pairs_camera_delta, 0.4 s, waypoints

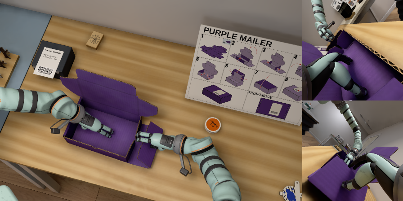R -18 141 1323, -55 14 82, -77 -47 -44, 47, tips 11 9 105, 18 69 105, 4 69 106. L -193 108 1407, 5 33 94, -95 -26 14, 81, tips 12 7 102, 18 -89 104, 3 -89 105. Base. Camera 1346, -1 -39 -92

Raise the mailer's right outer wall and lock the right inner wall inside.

R: position x=+25 y=+13 z=+7 rotation rx=+3.4 ry=-8.5 rz=+4.1 grip=+15 thumb thumb_x=+2 thumb_y=-9 thumb_z=+0 index index_x=+0 index_y=+5 index_z=+0 middle middle_x=+0 middle_y=+5 middle_z=+0 | L: position x=-3 y=+5 z=+12 rotation rx=-0.4 ry=-0.7 rz=-0.1 grip=-12 thumb thumb_x=+5 thumb_y=-1 thumb_z=+0 index index_x=+0 index_y=+1 index_z=+0 middle middle_x=+0 middle_y=+9 middle_z=+2 | base forward=+0 left=+0 turn_left=+0.0
